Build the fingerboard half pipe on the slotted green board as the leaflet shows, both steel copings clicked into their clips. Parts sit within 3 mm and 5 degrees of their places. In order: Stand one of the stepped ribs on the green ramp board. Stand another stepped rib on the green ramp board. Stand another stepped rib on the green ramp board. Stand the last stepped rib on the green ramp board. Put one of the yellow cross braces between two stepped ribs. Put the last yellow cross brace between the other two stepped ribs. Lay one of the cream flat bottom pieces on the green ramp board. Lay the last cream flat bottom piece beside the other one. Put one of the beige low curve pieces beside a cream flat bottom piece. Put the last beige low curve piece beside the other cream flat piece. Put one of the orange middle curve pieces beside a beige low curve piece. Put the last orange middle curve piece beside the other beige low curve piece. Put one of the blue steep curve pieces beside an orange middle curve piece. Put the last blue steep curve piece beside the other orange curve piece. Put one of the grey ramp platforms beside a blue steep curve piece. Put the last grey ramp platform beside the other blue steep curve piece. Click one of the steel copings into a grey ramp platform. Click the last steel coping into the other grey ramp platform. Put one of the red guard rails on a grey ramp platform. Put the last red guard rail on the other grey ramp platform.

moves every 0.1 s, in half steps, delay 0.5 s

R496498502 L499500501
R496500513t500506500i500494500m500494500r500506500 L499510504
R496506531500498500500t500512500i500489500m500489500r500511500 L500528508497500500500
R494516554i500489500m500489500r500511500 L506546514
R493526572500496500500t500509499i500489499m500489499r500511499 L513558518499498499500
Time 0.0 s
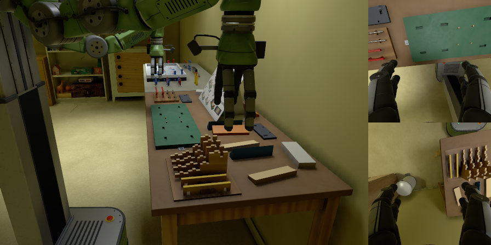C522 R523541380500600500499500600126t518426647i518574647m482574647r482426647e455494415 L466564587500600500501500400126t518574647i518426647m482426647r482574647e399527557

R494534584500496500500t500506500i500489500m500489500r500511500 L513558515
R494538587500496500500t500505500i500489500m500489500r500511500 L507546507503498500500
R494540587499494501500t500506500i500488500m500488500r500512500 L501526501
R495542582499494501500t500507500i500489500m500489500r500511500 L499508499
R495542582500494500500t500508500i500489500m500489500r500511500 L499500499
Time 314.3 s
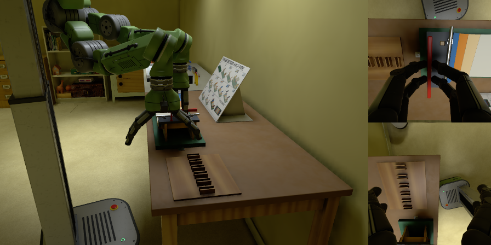C522 R485577420501600498401500484126t519404631i518596632m482596633r482404632e424526469 L495580494500600499486501599008t519511647i518488647m482488647r482511646e429506534

L487486635500472503500
L489494639500466503500
Re501498499 L489500639500464503500e474516558
L489504636500460503500
L489506636502458504500
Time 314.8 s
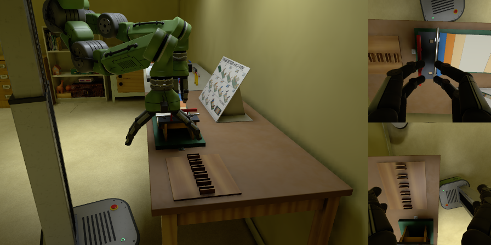C522 R485577420501600498401500484126t519404631i518596632m482596633r482404632e424526469 L495571501501600499484501599018t519517647i518483647m482483647r482516646e425505540

L489506636502456504500
L487510635502454504500
L486512636502450504500
L487512635503448503500
L487516635503446500500
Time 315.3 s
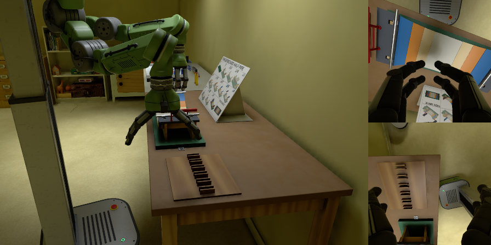C522 R485577420501600498401500484126t519404631i518596632m482596633r482404632e424525469 L492568540499600498453501588018t518517647i518483647m482483647r482517646e417508557

L486522634504442498500
L483528631506438497500
L480536628506434497500
L478546624506434497500
L475558607506444497500
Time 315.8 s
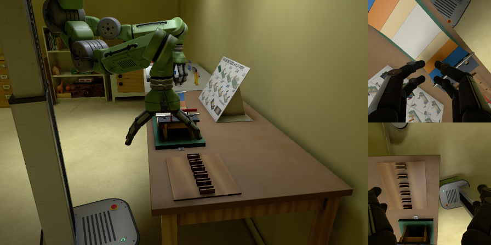C522 R485577420501600498401501484126t519404631i518596632m482596633r482404632e424525469 L489571577496600497420499559018t518517647i518483647m482483647r482517646e415508569

L472568586504458498500
L477564558503476500500
L483550530
L489528512
L496508502
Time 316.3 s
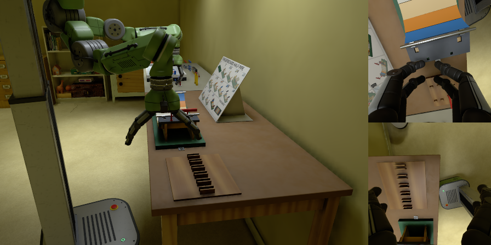C522 R485577420501600498401501484126t519404631i518596632m482596633r482404632e424525469 L485580612499600498400499505018t518517647i518483647m482483647r482517646e416510581

hold
hold
B500501500
B500508500
B500522500
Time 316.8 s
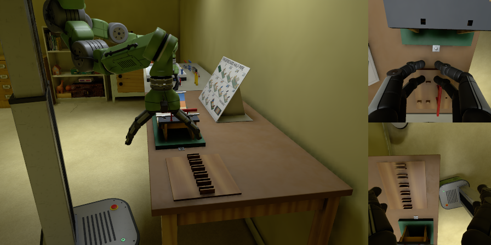C522 R485577421501600498401500484126t519404631i518596632m482596633r482404632e424525469 L480595626499600499401499485018t518517647i518483647m482483647r482517646e416514587

B500536500
B500546500
B499551500
B499550500
B500542500
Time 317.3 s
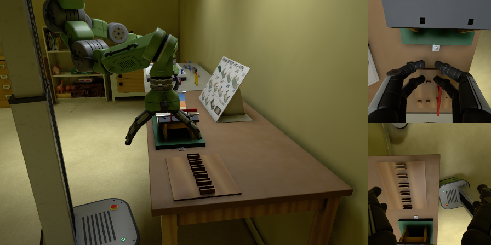C522 R484577421501600498401500484126t519404631i518596632m482596633r482404632e424525470 L480594627499600500401499485018t518517647i518483647m482483647r482517646e416514588

L504496490501500499500 B500530500
B500515500
hold
L501494490
hold
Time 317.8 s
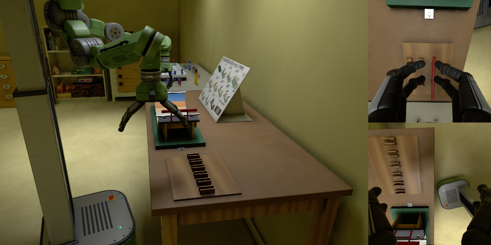C522 R474576444501600498401501484126t519404631i518596632m482596633r482404632e414525492 L469595650499600499401499485018t518517647i518483647m482483647r482517646e406515610

hold
hold
hold
hold
hold
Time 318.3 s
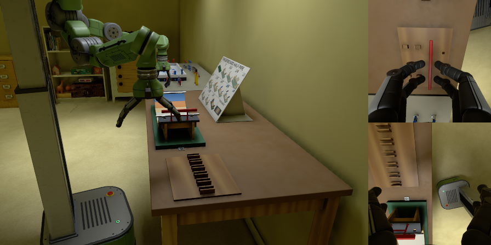C522 R472577450501600498401500484126t519404631i518596632m482596633r482404632e411526499 L467595656500600500401500485018t518517647i518483647m482483647r482517646e402515617

hold
L497490503e502488504
L493486510
L493498510
L495518506
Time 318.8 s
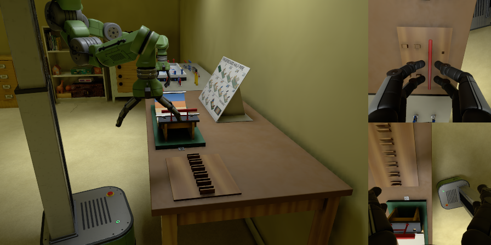C522 R471577451501600498401501484126t519404631i518596632m482596633r482404632e411525499 L466595657500600500401500485018t518517647i518483647m482483647r482517646e402515617

L499528501
L499532499
L499528499
L497522500
L497514500
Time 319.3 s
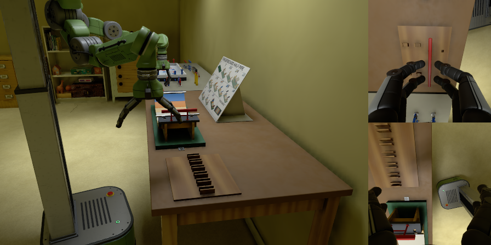C522 R471577451501600498401500484126t519404631i518596632m482596633r482404632e411525499 L466593657500600500401500485018t518517647i518483647m482483647r482517646e402513618

L497506500
L497502500
hold
L499500499
hold
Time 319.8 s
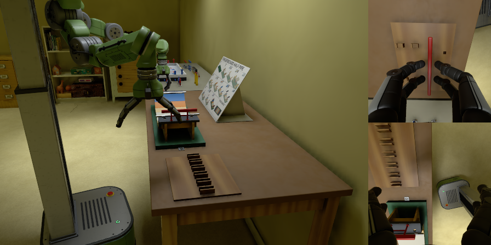C522 R471577451501600498401500484126t519404631i518596632m482596633r482404632e411525499 L466601658500600500401500485018t518517647i518483647m482483647r482517646e404515619

Lt500497500i500503500m500503500r500498500
Lt500495500i500505500m500505500r500495500
Lt500495500i500505500
Lt500495500i500505500m500505500r500495500
Lt500495500i500505500m500505500r500495500
Lt500495500i500505500m500505500r500495500
Lt500499500i500501500m500501500r500499500
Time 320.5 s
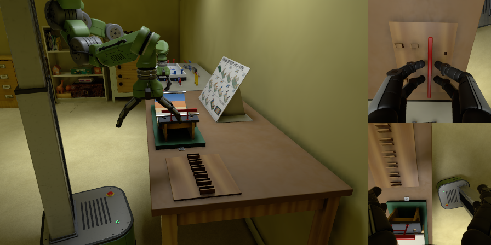C522 R471577451501600498401500484126t519404631i518596632m482596633r482404632e411525499 L466602658500600500401500485018t518516647i518483647m482484647r482517646e404516619

Lt500492496i500513494m500512494r500488494
Lt500484491i500525486m500524487r500477487
Lt500478487i500532480m500531480r500469481
Lm500530481
Lm500530482r500471483
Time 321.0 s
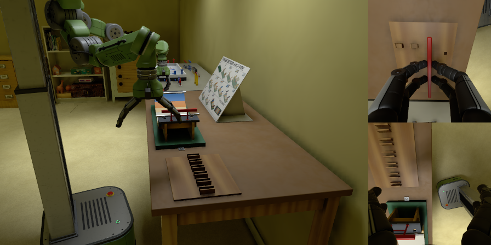C522 R471577451501600498401500484126t519404631i518596632m482596633r482404632e411525499 L466602658500600500401500485006t518510647i518489647m482489647r482511647e404516619

hold
hold
hold
hold
L497498500
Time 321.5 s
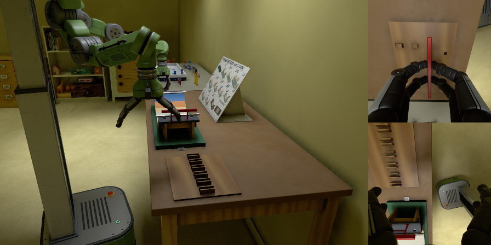C522 R471577451501600498401500484126t519404631i518596632m482596633r482404632e411525499 L466602658500600500401500485002t518508646i518490646m482491646r482509646e404516619

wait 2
L497488500
L497476500
L497462500
L500450497500506500500
L505432477503532500500
L509418454504558498500
L510420436504572498500
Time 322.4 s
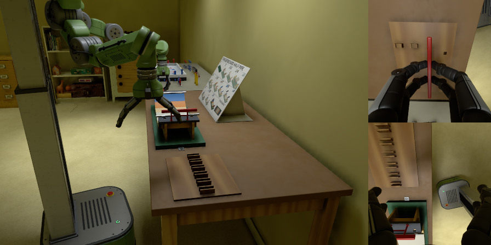C522 R471577451501600498401500484126t519404631i518596632m482596633r482404632e411525499 L466602658500600500401500485002t518508646i518490646m482491646r482509646e403516619

L510428425501574499500
L511436417501576499500
L510442412501576499500
L512452405504574496500
L513462398508574491500
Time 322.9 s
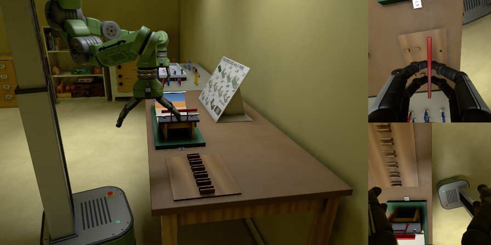C522 R471577451501600498401500484126t519404631i518596632m482596633r482404632e411525499 L467586653501600502400501507002t518508646i518490646m482491646r482509646e400512614

L515478389511574488500
L518494386509572487500
L514518405505562488500
L513536430502550491500
L506536464500528494500
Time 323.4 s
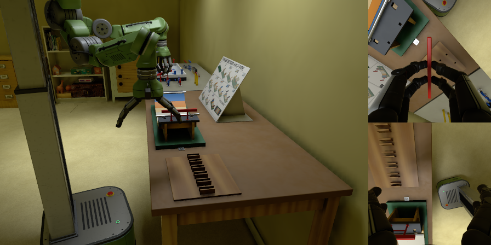C522 R471577451501600498401500484126t519404631i518596632m482596633r482404632e411525499 L470571634505600503424502564002t518508646i518490646m482491646r482509646e393510604

L501524490
L497512500
hold
hold
hold
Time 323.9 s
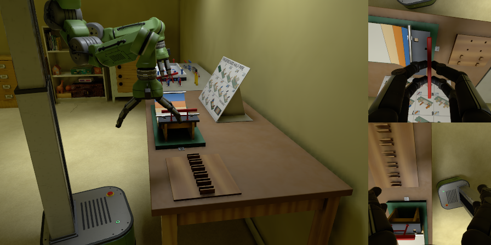C522 R471577450501600498401500484126t519404631i518596632m482596633r482404632e411525499 L475571605519598504481499598002t518508646i518490646m482491646r482509646e387515596

L497498500501504499500
L499502499500506497500
L499508499
L497512500
L496512502
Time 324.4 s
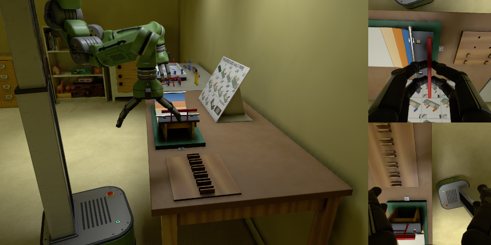C522 R471577451501600498401500484126t519404631i518596632m482596633r482404632e411525499 L476574603520598503485500599002t518508646i518490646m482491646r482509646e386517596

L496508502
L493504499
Re500498500 L487502499e493510499
L484502499501500501500
L487502499500500506500
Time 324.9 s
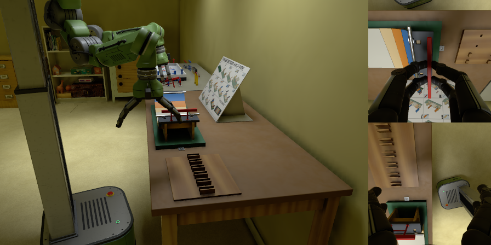C522 R471577451501600498401500484126t519404631i518596632m482596633r482404632e411525499 L476576603521598502487501599002t518508646i518490646m482491646r482509646e385517596

L500502500498502514500
L513506504495500523500
L520506505497500524500
L521504503498500520500
L514504502499500513500
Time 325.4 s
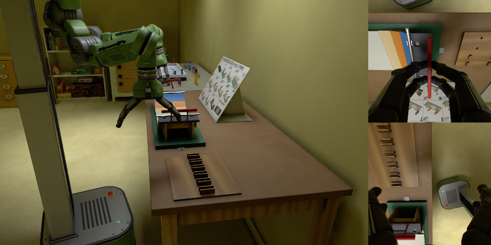C522 R471577451501600498401500484126t519404631i518596632m482596633r482404632e411525499 L474577603521598503487500599002t518508646i518490646m482491646r482509646e384519596

L506502503497500506500
L501502501499500501500
L499502501
hold
hold
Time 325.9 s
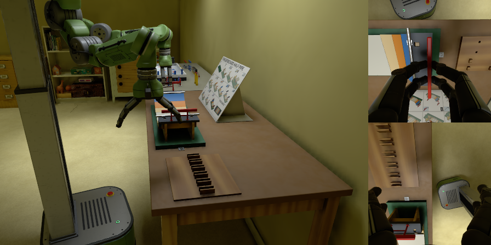C522 R472577451501600498401500484126t519404631i518596632m482596633r482404632e411525499 L477579603504600500487500599002t518508646i518490646m482491646r482509646e397515597

hold
hold
Lt500484492i500524487m500523488r500478488
Lt500495498i500509497m500508497r500492497
Lt500501500i500499500m500499500r500501500
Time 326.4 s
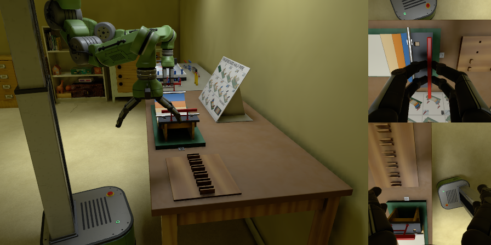C522 R471577451501600498401501484126t519404631i518596632m482596633r482404632e411525499 L478580603501600500488500599002t518508646i518490646m482491646r482509646e401514597

L497498500t500501500i500499500m500499500r500501500
Lt500501500i500498500m500499500r500501500
L497498500t500502499i500498499m500498499r500502499
L497490500t500505500i500495500m500495500r500505500
L497480500t500506500m500494500r500506500
L496462502m500496501r500504501
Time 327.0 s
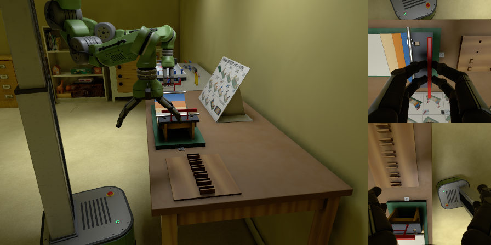C522 R471577451501600498401500484126t519404631i518596632m482596633r482404632e411525499 L478580603501600500488500599005t518510646i518489647m482490646r482511646e401514597

L497444503
L499432501m500499500
L497428500
L497426500
L499432501
L499456501
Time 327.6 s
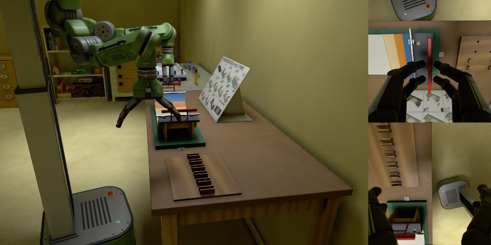C522 R471577451501600498401500484126t519404631i518596632m482596633r482404632e411525499 L478577603501600500487500599016t518515646i518484646m482484646r482516646e400512597

hold
hold
hold
hold
hold
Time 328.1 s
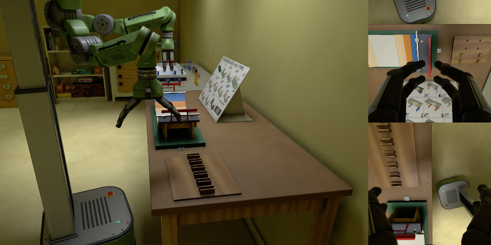C522 R471577451501600498401500484126t519404631i518596632m482596633r482404632e411525499 L478557603501600500488500599018t518517646i518483647m482483646r482517647e401504597

hold
hold
hold
hold
hold
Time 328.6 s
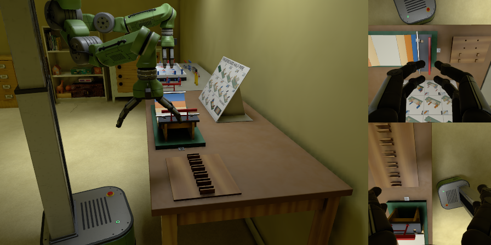C522 R471577451501600498401500484126t519404631i518596632m482596633r482404632e411525499 L478555603501600500488500599018t518517646i518483647m482483646r482517647e401503597

hold
hold
hold
hold
hold
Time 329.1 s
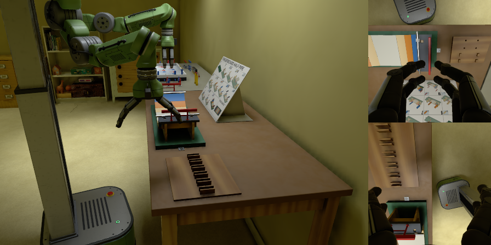C522 R471577451501600498401500484126t519404631i518596632m482596633r482404632e411525499 L478555603501600500488500599018t518517646i518483647m482483646r482517647e401503597

done
